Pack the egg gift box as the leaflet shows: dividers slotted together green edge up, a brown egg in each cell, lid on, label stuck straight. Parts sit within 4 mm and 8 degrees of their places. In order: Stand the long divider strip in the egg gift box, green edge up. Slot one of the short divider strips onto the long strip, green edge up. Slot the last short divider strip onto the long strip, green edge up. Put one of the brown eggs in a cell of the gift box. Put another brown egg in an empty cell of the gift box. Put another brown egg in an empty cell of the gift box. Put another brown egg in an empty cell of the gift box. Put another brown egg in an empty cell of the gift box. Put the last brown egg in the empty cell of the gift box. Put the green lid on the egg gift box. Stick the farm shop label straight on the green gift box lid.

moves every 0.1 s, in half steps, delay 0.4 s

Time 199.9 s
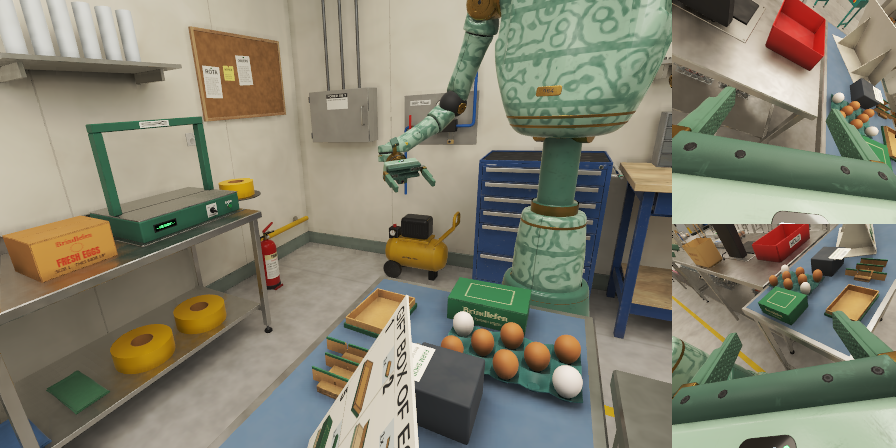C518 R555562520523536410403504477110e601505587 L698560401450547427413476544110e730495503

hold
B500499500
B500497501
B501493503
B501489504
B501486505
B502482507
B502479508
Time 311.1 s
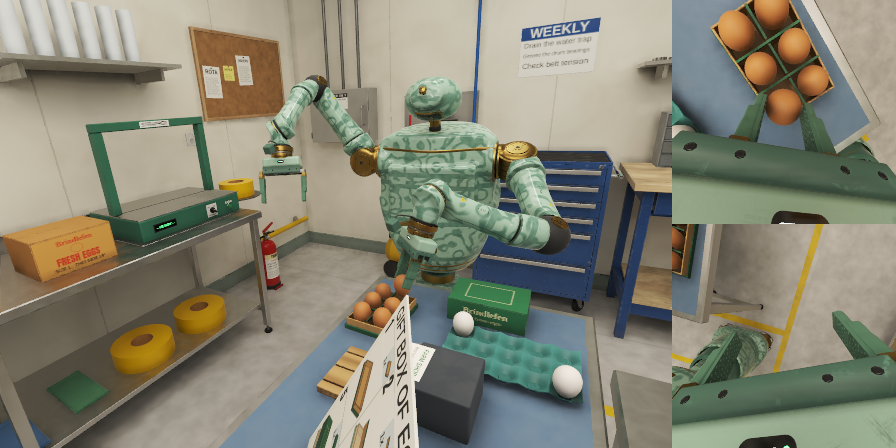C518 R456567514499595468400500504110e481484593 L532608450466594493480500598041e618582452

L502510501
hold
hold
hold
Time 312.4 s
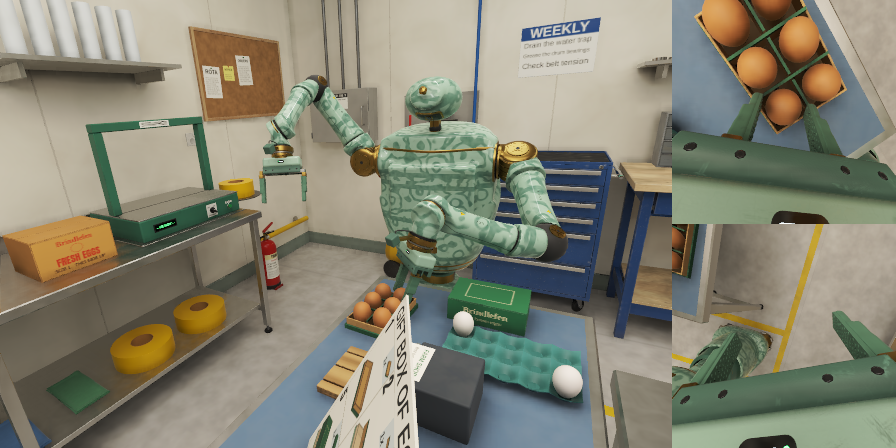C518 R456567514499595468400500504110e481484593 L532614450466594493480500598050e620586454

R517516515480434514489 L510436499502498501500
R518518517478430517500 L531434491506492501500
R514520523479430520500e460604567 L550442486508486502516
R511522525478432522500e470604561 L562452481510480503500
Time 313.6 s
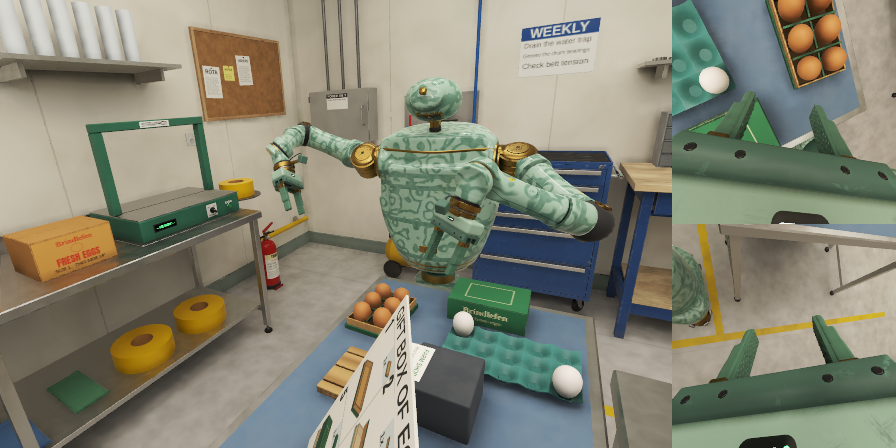C518 R462578525523581446465455418066e465525624 L555592444462592497458486590066e639571448

R523526504484434530500 L575512475511478504500
R531524495483434532500 L576518478512478503500
R538520488482434531500 L573524478512478503500
R543516479481436533500 L569528478511478504500
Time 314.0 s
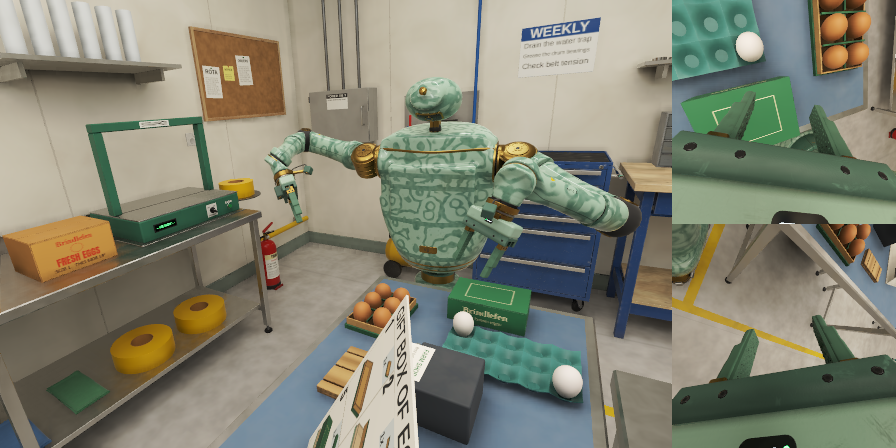C518 R465585529532579447517441421066e465531627 L571592439459591499444476579066e657571452

R550512471479436532500 L563530480511480504500
R556508464479436532500 L550526486508486502500
R563506456479436532500 L534520490504490500500
R570502449477436531500 L517510494503494499500
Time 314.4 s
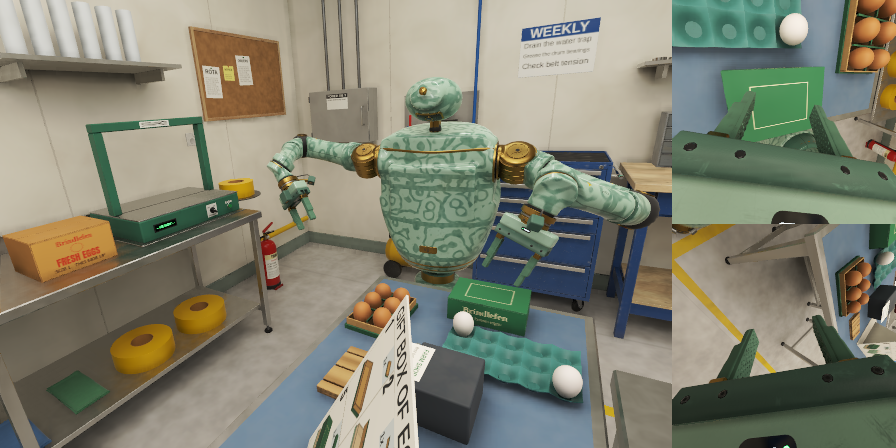C518 R473590527539580455568442455066e460538623 L589597434455589500432466565066e677569462

R574498442475438530500
R579496438475438530500e464556392
R582494433477438531500
R583490431478440529500
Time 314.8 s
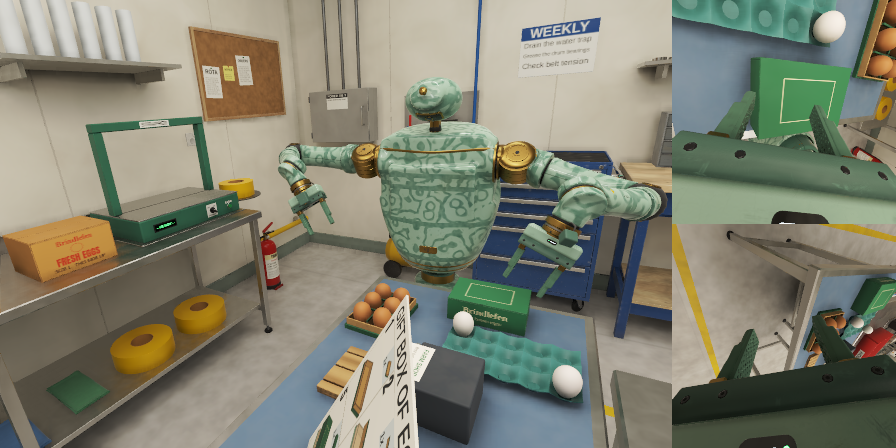C518 R484592519540582460589454496066e455544615 L597601431454589500428463558066e683567466

R587488428476438528500
R586486430476440528500
R586486430475440530500
R585486432475438530500
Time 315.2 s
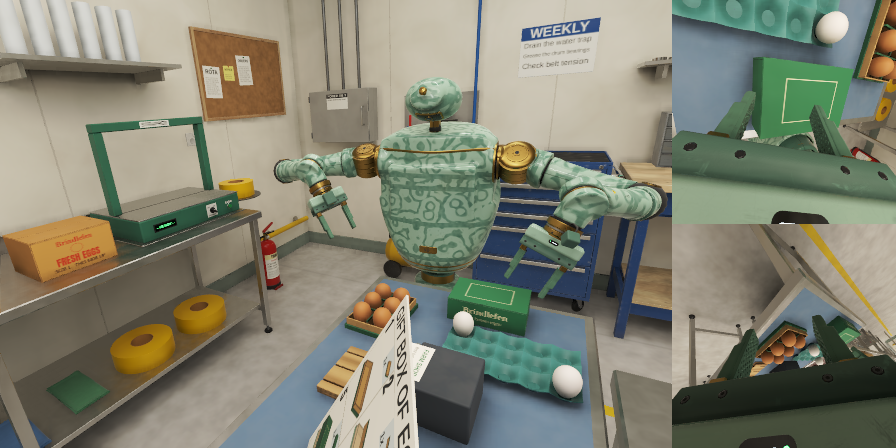C518 R501591506540584464587478544066e447556593 L597601431454589501427463558066e683567467

R580488436475438530500
R577492441476438532500
R574494446475438534500
R566498451475438534500
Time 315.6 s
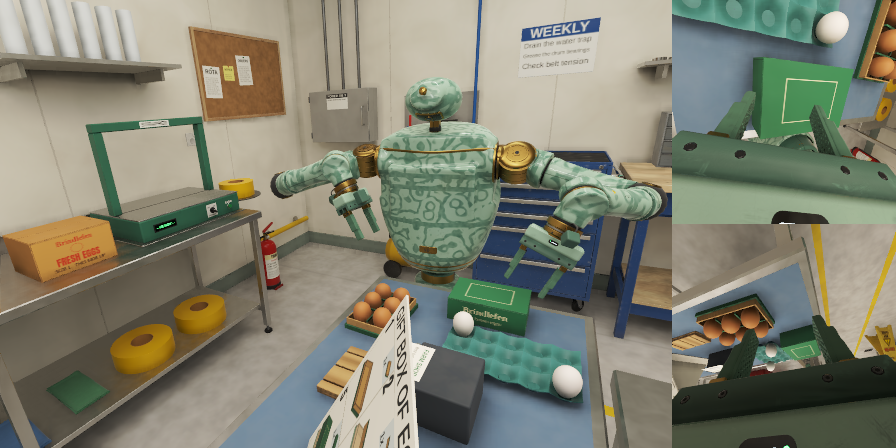C518 R519589491538586467560504580066e449563561 L597602431455589501427463558066e683567467

R561504457476438532500
R557510459476436532500
R556514461476438532500
R558520458478438533500e566522448
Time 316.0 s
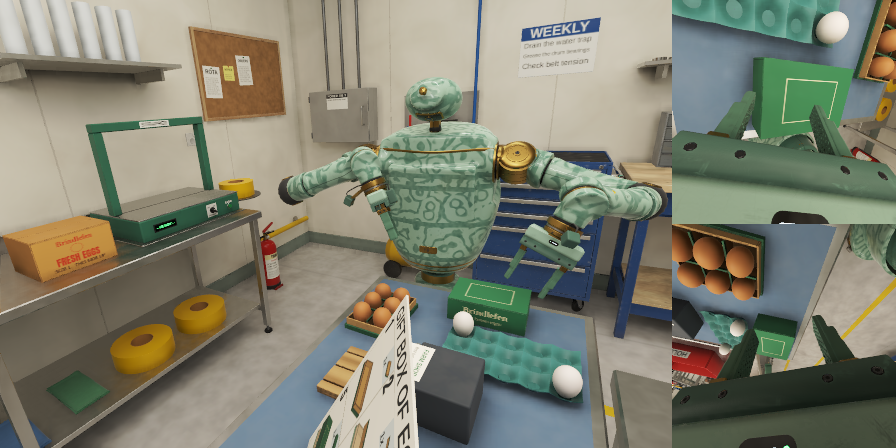C518 R537587477531589468508531595066e463562532 L597602431455589501427463558066e683567467

R561526452478440533500e571530451
R566532444477442531500
R567538438479450527500
R562536439485460521500
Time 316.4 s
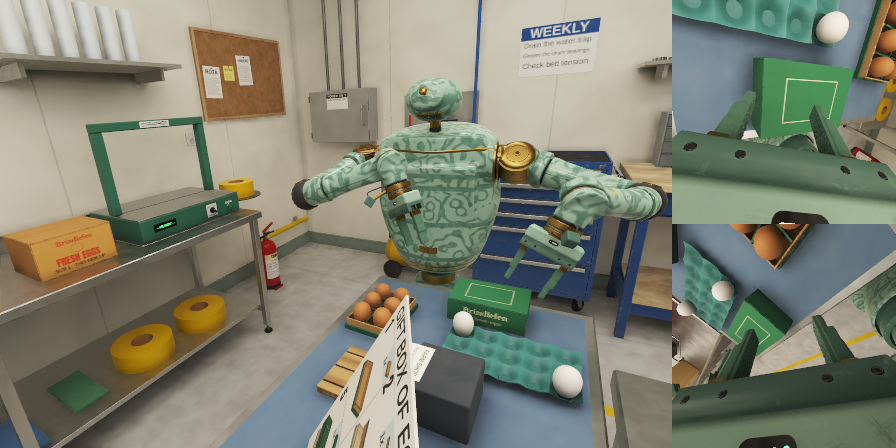C518 R549590468525590466457542580066e476564519 L597601431455589501427463558066e683567467

R553532446489472514500
R541526455490480508500
R530520465491486507500
R516512481
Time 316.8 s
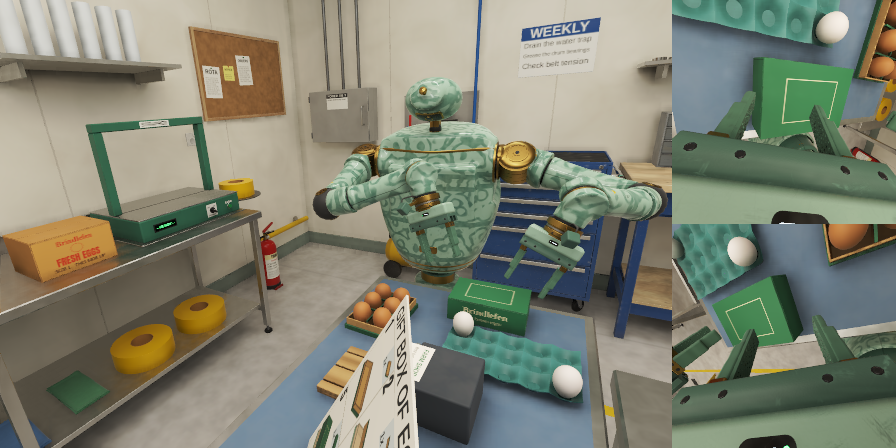C518 R562596457521590462426540554066e488569512 L597602431455589501427463558066e683567467

hold
hold
hold
hold
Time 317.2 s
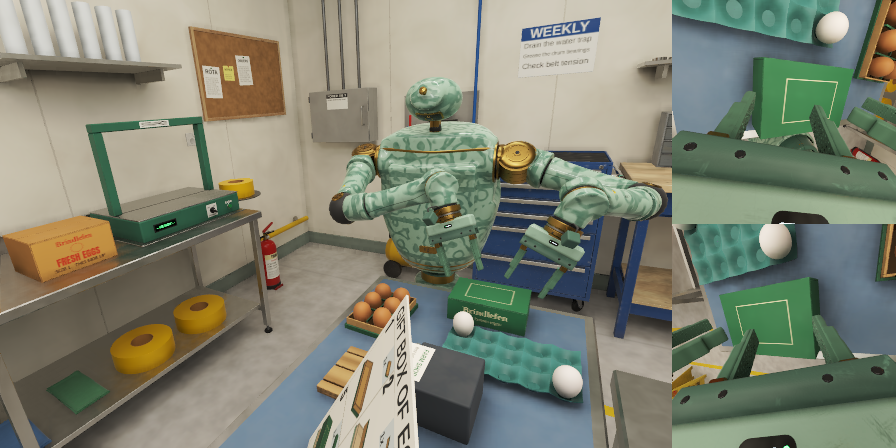C518 R570601448520589459416537540066e500572508 L597602431454589501427463558066e683567467

hold
R499510506500498500500 L500508507500498500500
R498522511 L501520514
R501534510501498498500 L500530516500496500500
R502542508 L497536512
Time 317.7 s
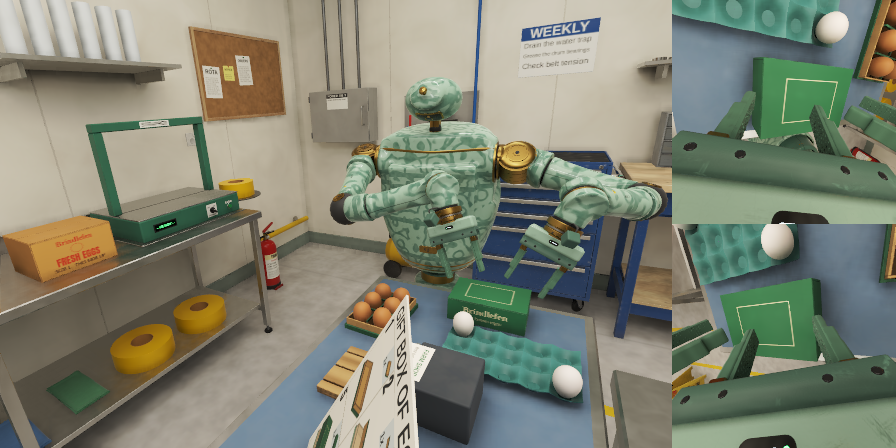C518 R570601448520589459417538541066e501572508 L597602431454589501427462558066e683567467

R502536504500498500500 L498532508
R502524501e507524509 L497524505
R504516498e509516505 L495514504
R507512497 L492510505
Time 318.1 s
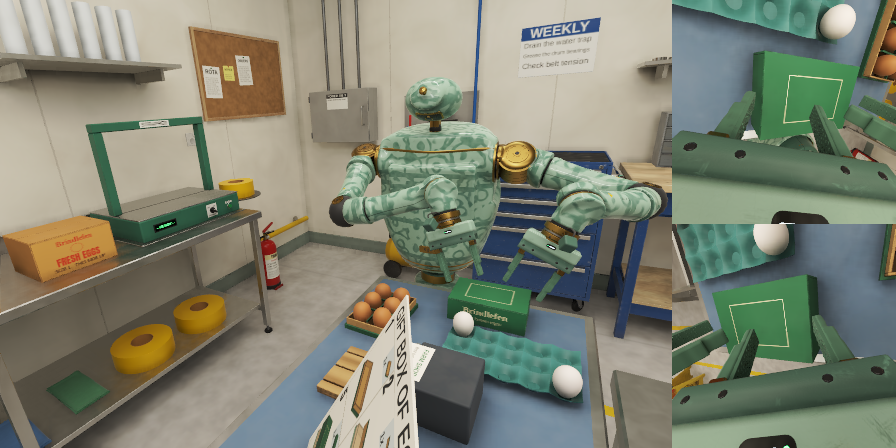C518 R570606450521589459416538540066e500575509 L597605433454589500427462556066e684568468

R510506494 L491506507
R513502494 L490502508
L494500506
hold
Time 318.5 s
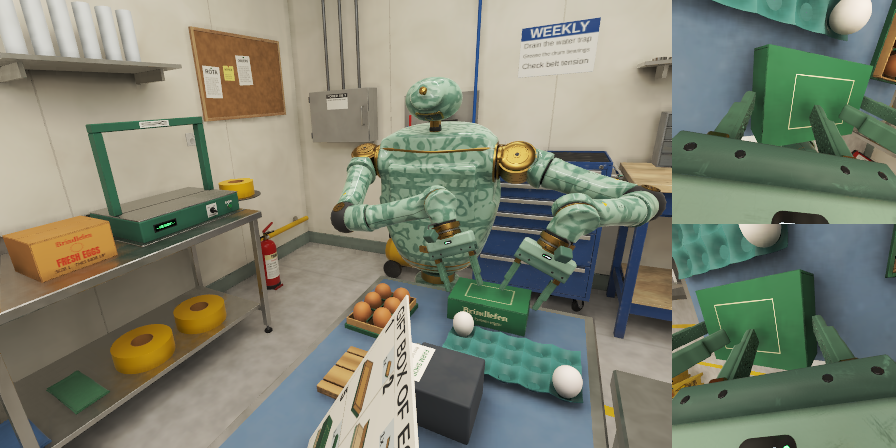C518 R571612450521589460416538539066e501580511 L596611434454589500426462556066e684570469

hold
R504484500499500497495 L494484506
R503468499499498497491 L495468504501500503500
R501444494498494496500 L493446503502496504500
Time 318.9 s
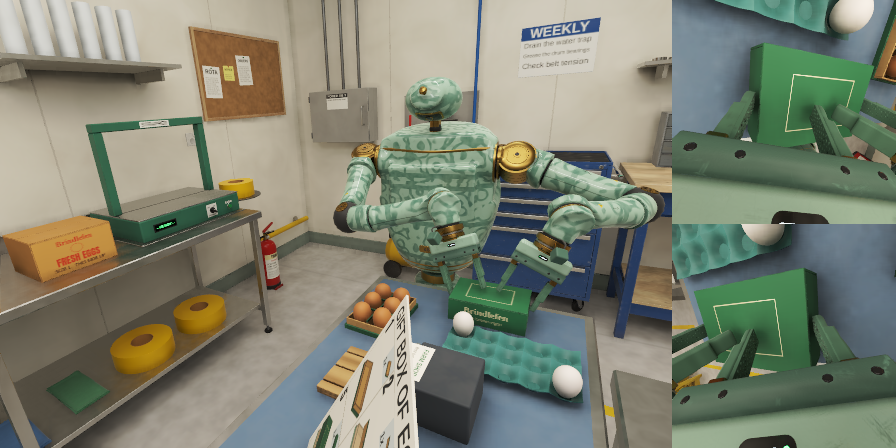C518 R572613449520589460416537539067e503580510 L595612435455589499426463556067e683570469

R499432490498488496494 L492432505502490504500
R496424484499480497500 L493422503502482504500
R494426478499474497494 L493422503502478504500
R495424474499472497500 L495422501501476503500
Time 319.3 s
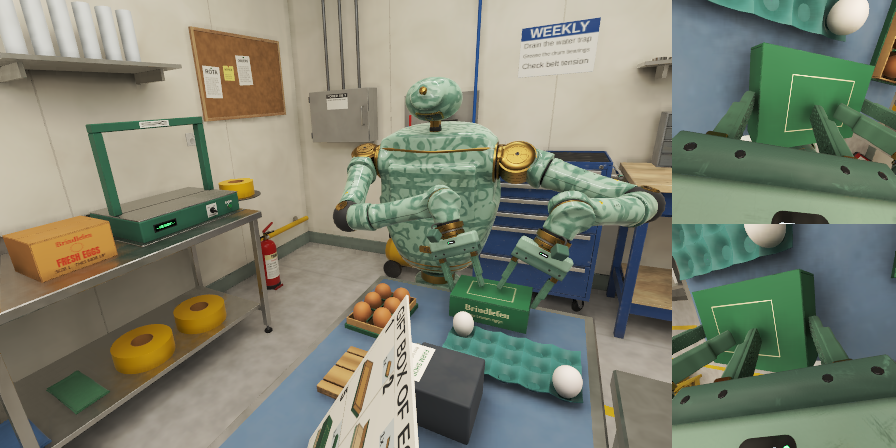C518 R572609449521589460416537539059e502576509 L595608435455589498425464555067e683568468

R495428474498474499500 L493422500501476503500
R495432476498476499500 L493426500502478504500
R497436477500478500500 L493434500502480504500
R500452481501482498500 L495450501503484502500
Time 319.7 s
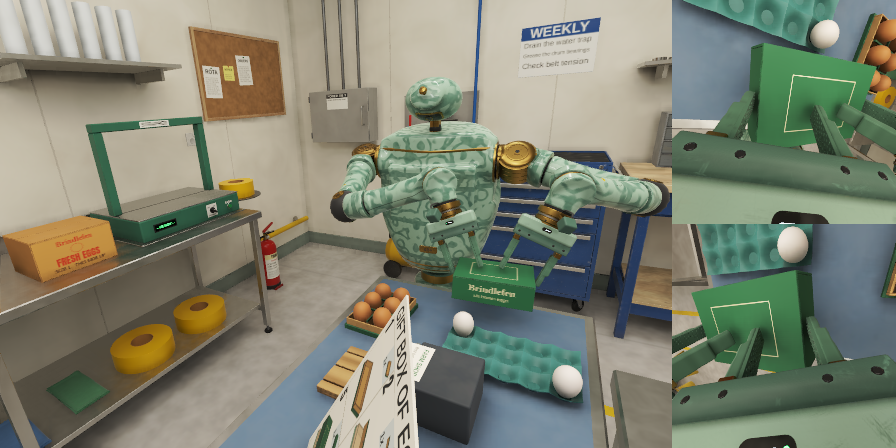C518 R569594445527589463411538526052e501567506 L595592434456589492418463544067e683563466

R503466488499488497500 L496462502502488501500
R503480495498494499500 L495478504501494503500
hold
hold
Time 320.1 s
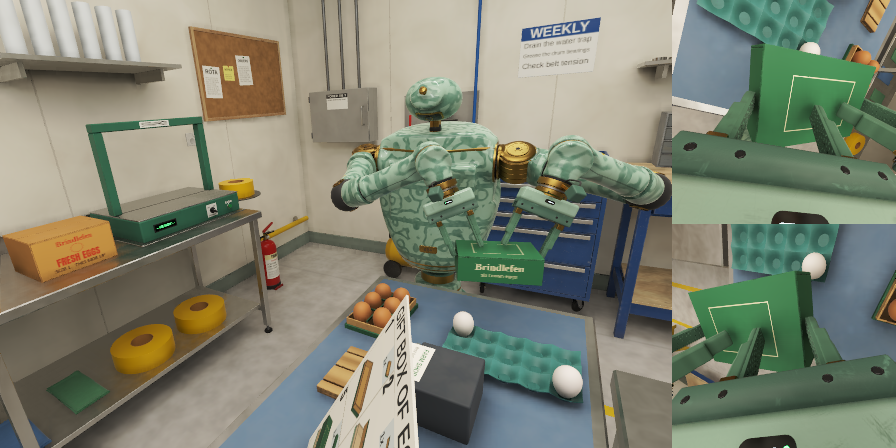C518 R568580439532589469408537511050e504558504 L595579433457589484412463530067e681558463

hold
hold
B498495505
B496486514
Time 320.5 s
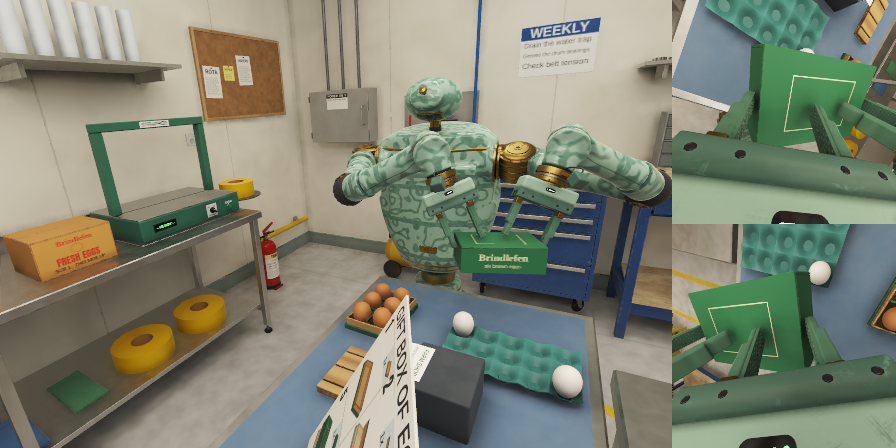C518 R567577438534589470408537507050e504557503 L595575433458589482411463526067e680558462

B493475524
B490465533
B487457541
R505498503 B486451547
R506500501 B485445553
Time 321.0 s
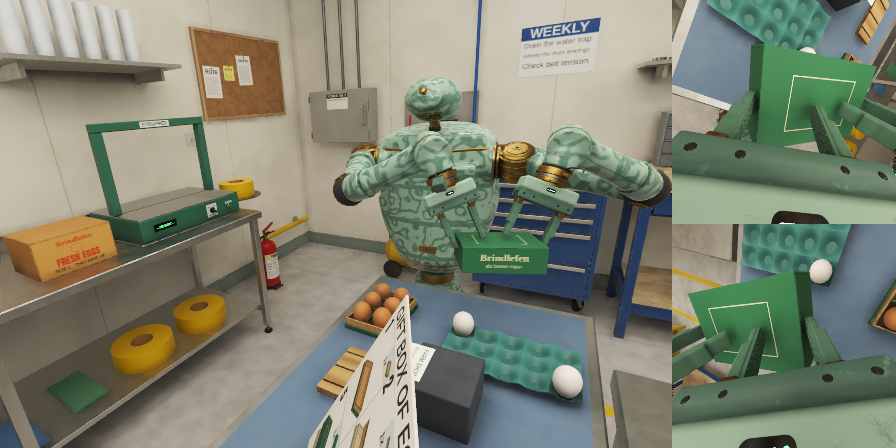C518 R568577440534589471407537504050e503557504 L596575436458589482410463523067e680558470

B485443554
B484443554
B485445552
L495498501 B486449548
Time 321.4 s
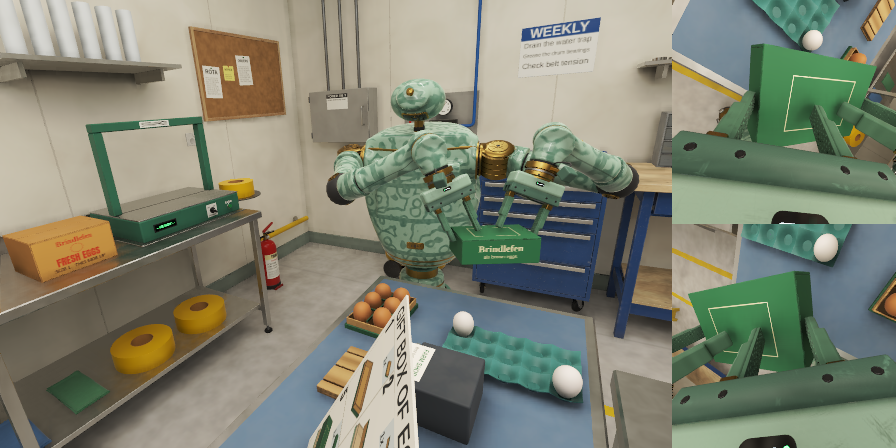C518 R570577452538589475407537493050e497557507 L598575452461589476408463512067e677557497

B487455542
B490465534
B493475524
B495485515
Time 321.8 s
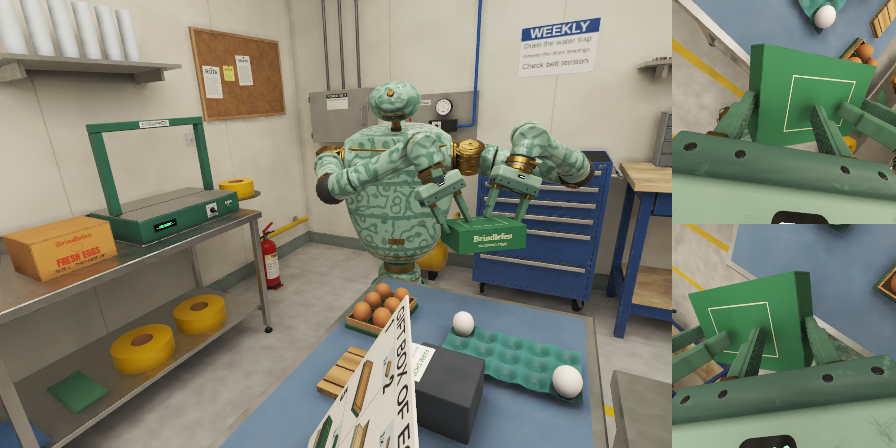C518 R570577465541589480409537480050e491557510 L597575469465589471407463500067e671558520

hold
B500498501
B501498500
B501497502
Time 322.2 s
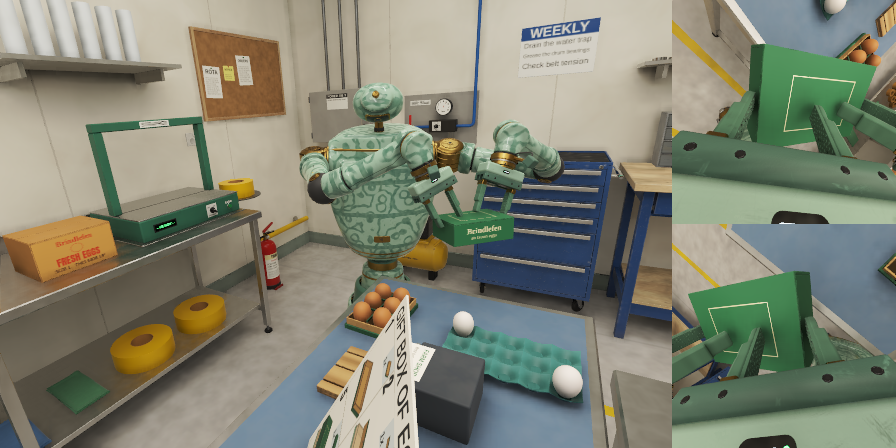C518 R568577475543589485412537471050e485557511 L596575482468589468408463489067e663558542

B501497503
B502496503
B502495504
B503493505
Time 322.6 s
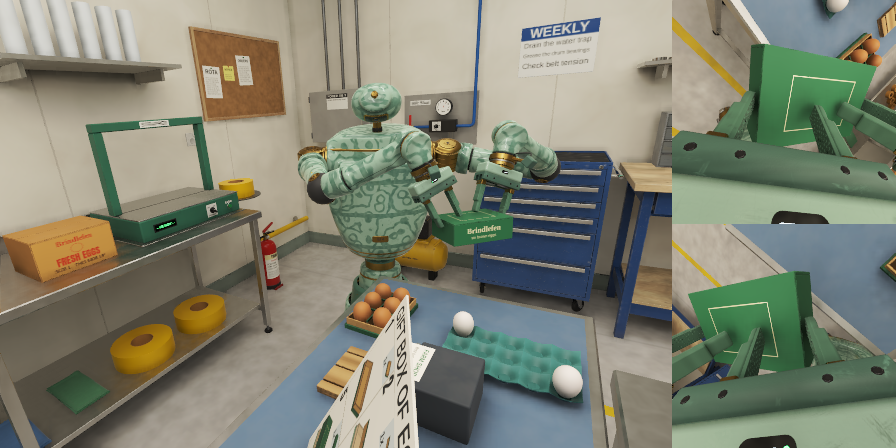C518 R568577476543589485412537470050e485557511 L596575482468589467408463489067e662558542

B503492505
B503492506
B503491507
B503490507
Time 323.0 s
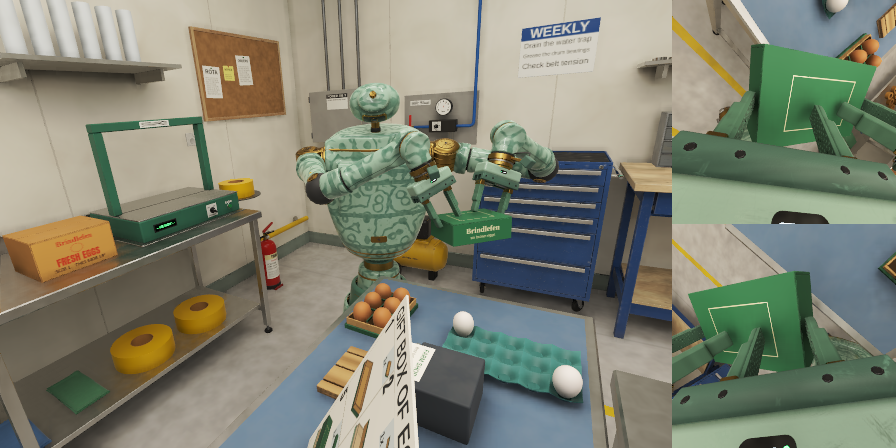C518 R568577476543589486413537469050e483557510 L595575482469589467408463488067e661558543

B503490507
B503490507
B504490508
B504490508
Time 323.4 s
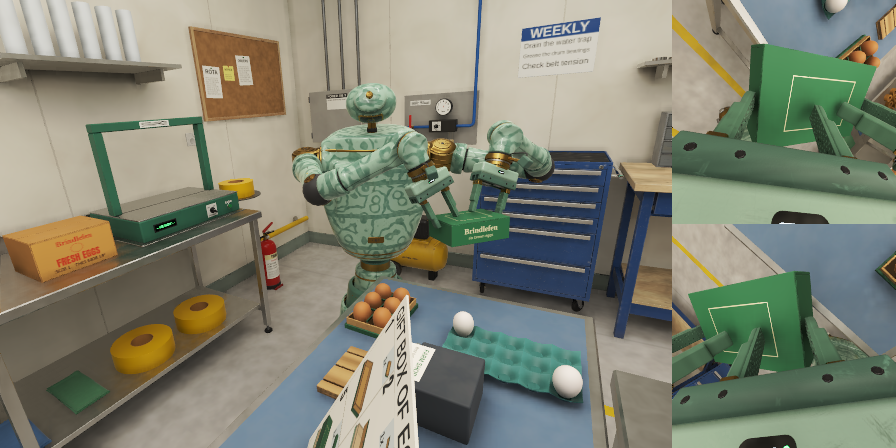C518 R566577475543589487413537467050e481557508 L593575483469589467408463486067e658558545

B503490508
B503490507
B503490507
B503490507
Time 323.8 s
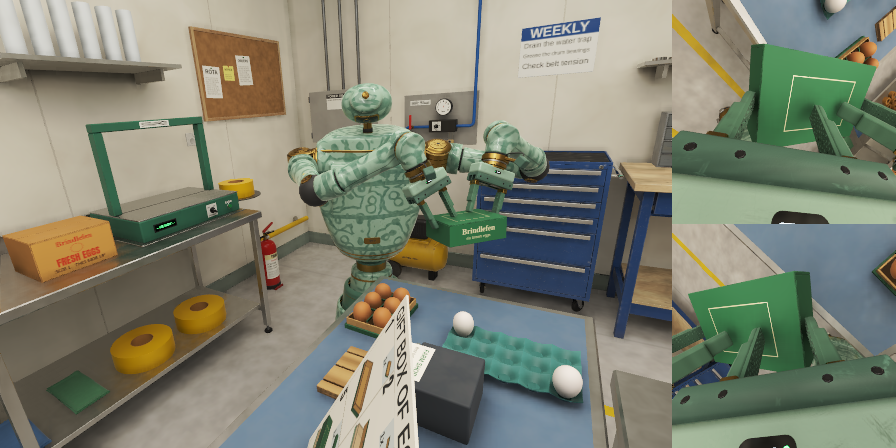C518 R564577475544589487414537466050e479557505 L591575483470589466408463484067e655558546

B503491507
B503492506
B503493505
B503493505
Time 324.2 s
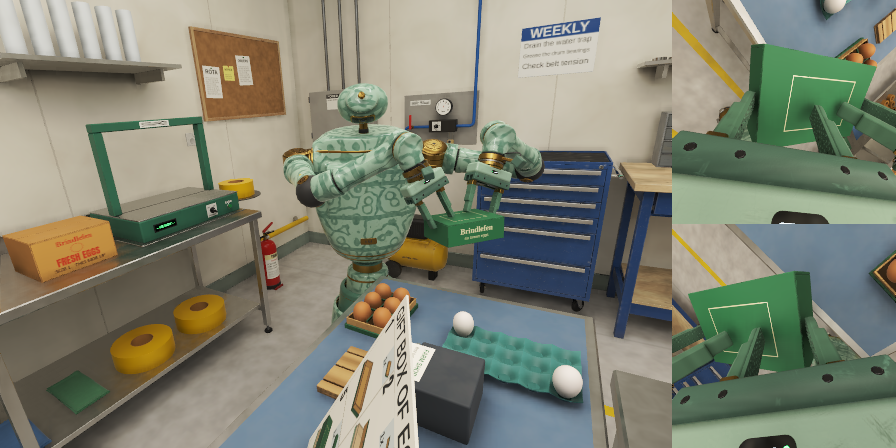C518 R563577475544589488415537464050e477557504 L590575483471589465409463482067e652558548

B502494505
B501495503
B501496502
B501497502
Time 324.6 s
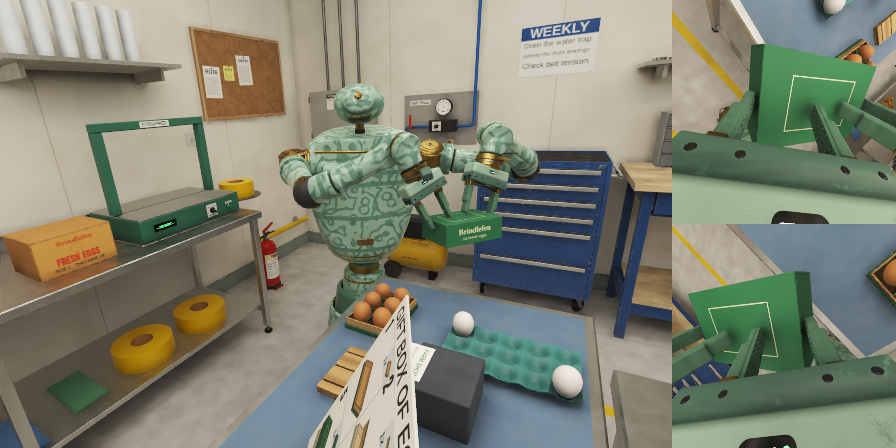C518 R562577474544589489415537462050e475557501 L588575483472589465409463480067e649558549

hold
hold
B500499501
B501498502
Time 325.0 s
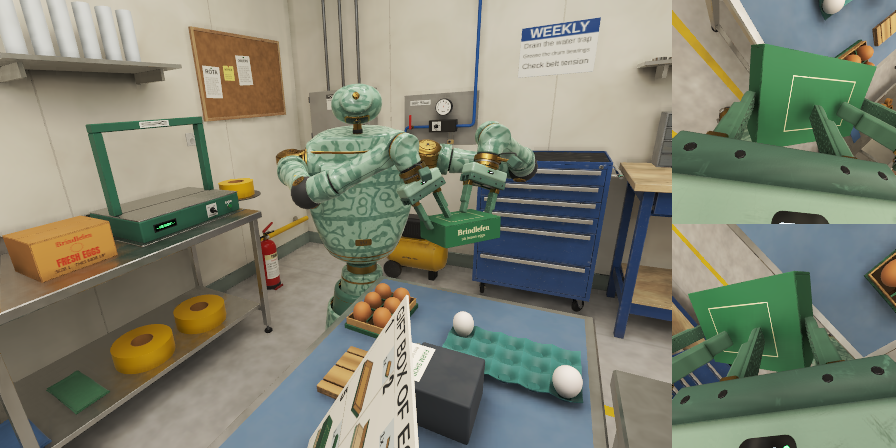C518 R561577474544589490416537461050e474557501 L587575483472589464409463480067e648558549

B501497503
B502495503
B502494504
B502493505
